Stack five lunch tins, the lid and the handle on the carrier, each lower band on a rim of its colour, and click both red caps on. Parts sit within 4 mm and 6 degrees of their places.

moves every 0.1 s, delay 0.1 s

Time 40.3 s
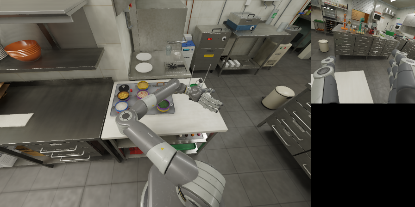C550 R598644383596518478481483403152t500408676i530590678m500590678r470590678e466625325

hold
B505500497
B517500490
B532499481
B545499474
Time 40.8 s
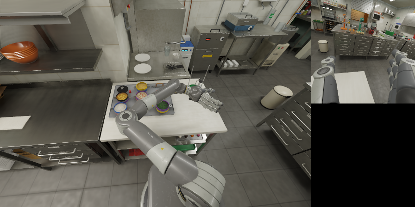C550 R598644383596518478481483403152t500408676i530590678m500590678r470590678e466625325

R502501502 B551499472
R501500500 B551499471
B544499473
B533499481
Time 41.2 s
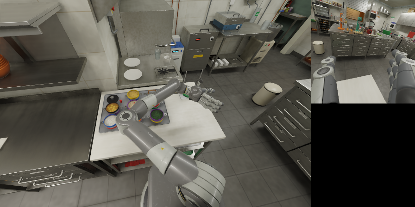C550 R599644382596518478481482403152t500408676i530590678m500590678r470590678e466625324

R499499498 B517500490
hold
hold
hold
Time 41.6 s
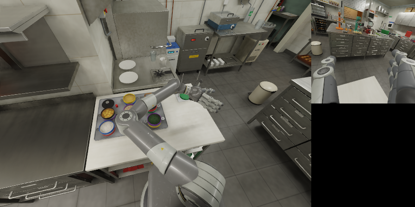C550 R598644383596518478481483403152t500408676i530590678m500590678r470590678e466625325

hold
hold
hold
Rr500501500
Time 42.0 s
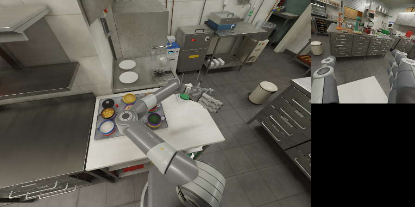C550 R598644383596518478481483403152t500408676i530590678m500590678r470590678e466625325

Rr500507497
Rr500517491
Rr500524487
Rr500522487
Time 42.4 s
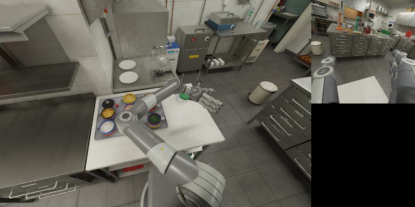C550 R598644383596518478481483403152t500408676i530590678m500590678r470605671e466625325

Rr500518487
Rr500509493
hold
Rr500505496
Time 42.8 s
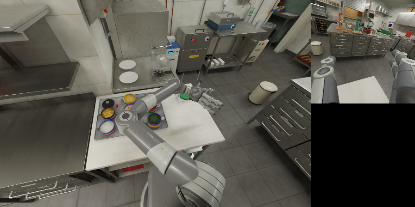C550 R598644383596518478481483403152t500407676i530590678m500590678r470620662e466625325

R499500500500499500500t500505500i500495500m500495500r500505495
R495501501499496501500t500510500i500491500m500491500
R489501501497491503500t500508503i500494502m500494502r500501499
R481501502494483506500t500501499i500499499m500499499r500502499
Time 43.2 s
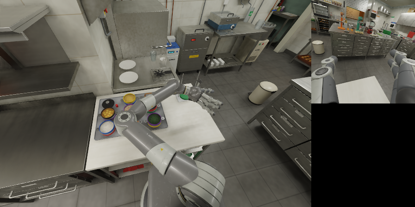C550 R596645383597519484488480403145t500415677i530583679m500583679r470624657e463624321

R474502503492477508500t500502499i500497499m500497499
R471503503492474508500t500501498i500498499m500498499
R471504504492473508500t500503499i500497499m500497499
R471503504492474509500t500505501i500496501m500496501
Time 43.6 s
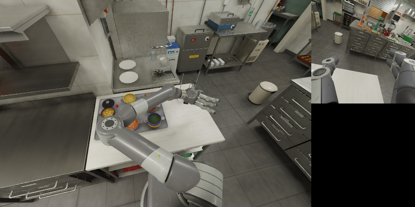C550 R584646386593531518528469409141t500416676i530581678m500581678r470623658e453607303

R472503504491474509500t500516504i500486503m500486503r500498502
R473503505492475508500t500503501i500496501m500496501r500501499
R475503505492476507500t500498499i500503499m500503499r500502498
R476502505492476507500i500507498m500507498
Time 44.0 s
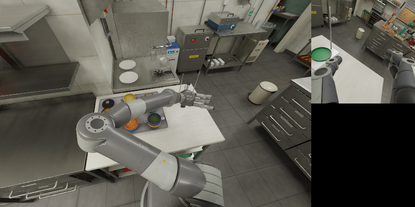C550 R571648388576546546564463432128t500423678i530574680m500574680r470622659e456578290

R476502505492477506500
R475502506492476505500r500503497
R473503507491474505500e547442492
R472504507490473504500e553447495
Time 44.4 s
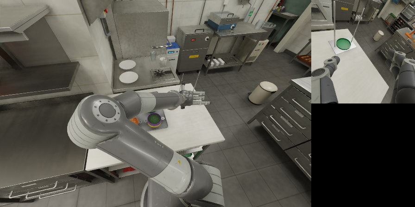C550 R559649391550558564586462466137t500419676i530579678m500579678r470622659e473552285

R472504507490473503500e557452498
R471504507489472502500e561457501
R471504508489472501500e565463504
R475503508491475500500e562471505
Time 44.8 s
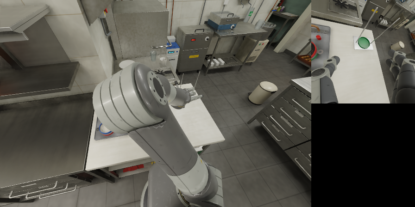C550 R544652394520570568592462512137t500419676i530579678m500579678r470622659e498534285

R480501507493480499500e552480505
R482501506494482499500e542487505
R482502505494483499500e535491506
R485502505495485498500e530494506
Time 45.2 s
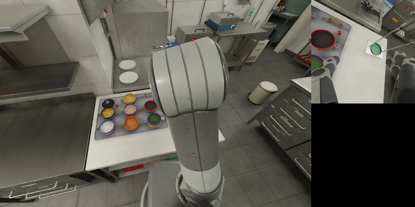C550 R535653397502576564583463542137t500419676i530579678m500579678r470622659e516528288

R486501504496487498500
R485501504496487498500
R484502504496485496500e501502508
R478504506495480494500e485506511
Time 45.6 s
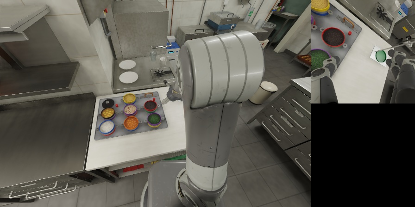C550 R528653399493580559570462560137t500419676i530579678m500579678r470622659e522527290

R471505508494475492500
R470505508494473490500
R471504508494473489500
R470504508495473489500
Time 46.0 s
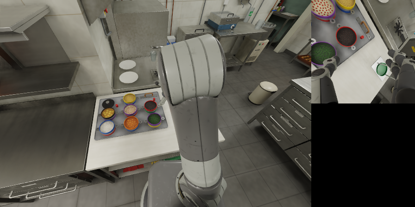C550 R514656402483587546534461585137t500419676i530579678m500579678r470622659e513531296

R471504508496474489500
R471505508497474489500
R472505508497473489500
R472506508496474489500
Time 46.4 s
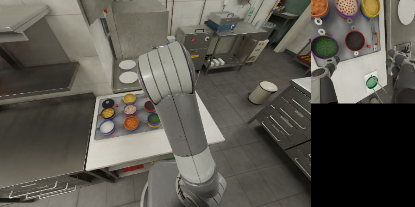C550 R501658405483593534489464593137t500419676i530579678m500579678r470622659e504537302

R473507508497474488500
R475509507498473488500
R478511505498474489500
R484514504498477490500
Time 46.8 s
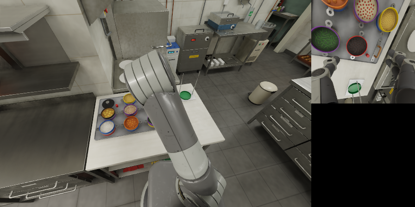C550 R490662408489597523447474581137t500419676i530579678m500579678r470622659e496545307

R489515503499482492500
R495514501500491496500
R500512500
R501507500
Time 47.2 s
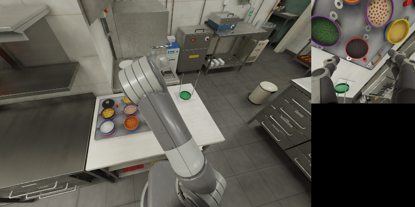C550 R488669409493598521432480571137t500419676i530579678m500579678r470622659e492549311

R500503500
hold
hold
R501501500t500501500i500499500m500499500r500503498
R502507500500501500500t500506500i500495500m500495500
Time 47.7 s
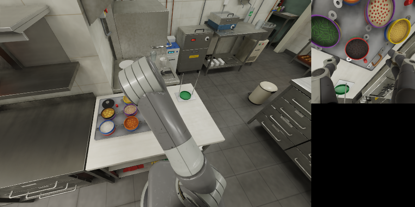C550 R488670409492597521433479571137t500419676i530579678m500579678r470622659e492549311

R503515500501502500500e500504506
R505528501501505500500t500504500i500495500m500495500e498510510
R507539500501507500500t500502500i500495500m500495500
R505545500501505500500i500495500m500495500
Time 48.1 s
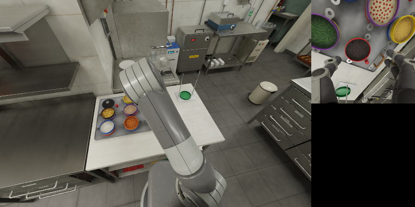C550 R489679409494597522437479574126t500424676i530574678m500574678r470624657e490554315

R502543500t500502500i500495500m500495500
R502532500500501500500t500503500i500495500m500495500
R501519500t500503500i500495500m500495500
R500508500t500504499i500495500m500495500
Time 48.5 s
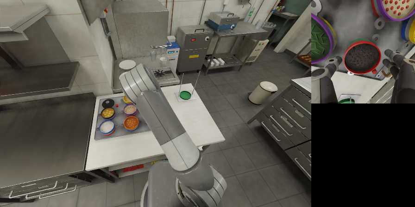C550 R491695409495597522439479577118t500426676i530568678m500568678r470625657e488561321

Ri500495500m500495500
Rt500504499i500495500m500495500
Rt500504500i500495500m500499500
Rt500504500i500495500
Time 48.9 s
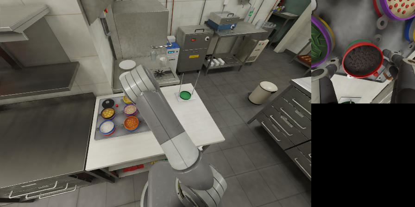C550 R490697409495597523439479577110t500431676i530561678m500564678r470625657e488562322

Rt500505500i500495500m500501500
Rt500500501i500495500
Rt500499500i500495500
Rt500507500m500495500r500499501
Rt500521500i500486500m500485501r500494505
Rt500533498i500477498m500475499r500493506
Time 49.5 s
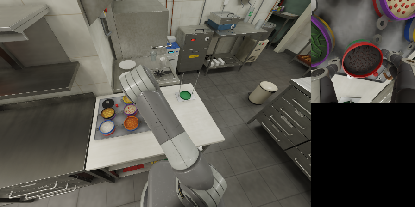C550 R490697409495597523439479577108t500433676i530557678m500564678r470624657e488562321

Rt500535497i500474497m500473499r500492506
Rt500536497i500472497m500471499r500492506
Rt500536497r500492506
Rr500492505
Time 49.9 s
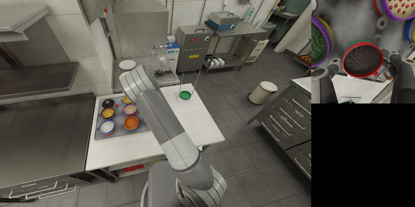C550 R490697409495597522439479577104t500435676i530555678m500562678r470615664e488562321

R501499500r500492505
R501493500r500492505
R501485500r500492505
R500470500r500492505
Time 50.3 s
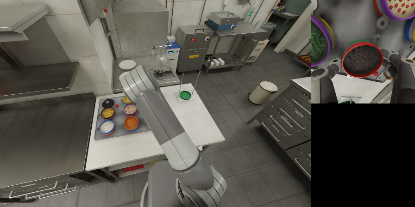C550 R491695409495597522439479577104t500434676i530555678m500561678r470606671e489560320

R502457501r500491504e507478484
R508450503e511476484
R516450507e514479487
R523453511500499500500r500498501
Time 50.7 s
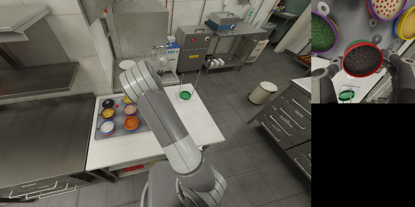C550 R493677410495597523439479577104t500434676i530555678m500561678r470596675e493551313

R530457514
R534459515
R535460516500499500500
R534461516
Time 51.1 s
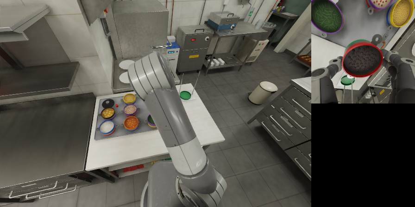C550 R506658416494597523438478576104t500434676i530555678m500561678r470595676e501545313

R534461516
R534461516500499500500
R535461516
R535462516e522498509
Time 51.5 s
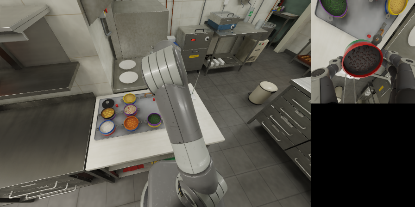C550 R522640424494597523437479575104t500434676i530555678m500561678r470595676e510543316

R535463516500499500500
R538467517
R542473519
R545482521500499500500
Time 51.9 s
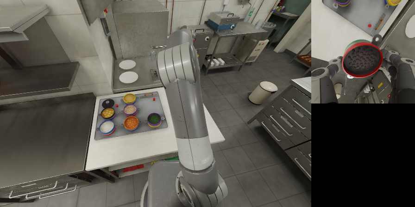C550 R538625431494597522436479574104t500434676i530555678m500561678r470595676e519545322

R547490522
R548498522
R548503522501499500500
R543505520
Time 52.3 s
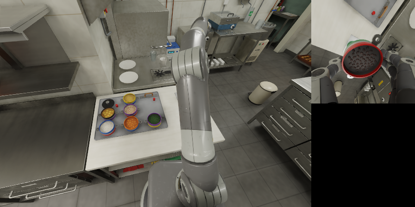C550 R559622441493597522435479573104t500434676i530555678m500561678r470595676e532555334

R535504516
R523502510
R513501505
R506499503
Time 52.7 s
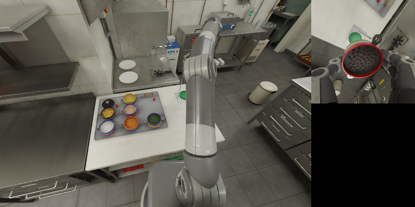C550 R573624447493597522435479573104t500434676i530555678m500561678r470594676e541562340

hold
R501499500
hold
hold
R500503499
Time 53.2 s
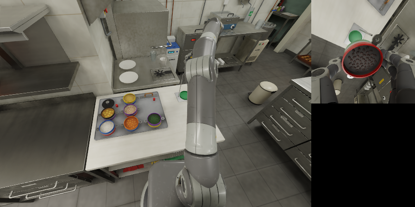C550 R574625448493597523435479573104t500434676i530555678m500561678r470594676e542562341

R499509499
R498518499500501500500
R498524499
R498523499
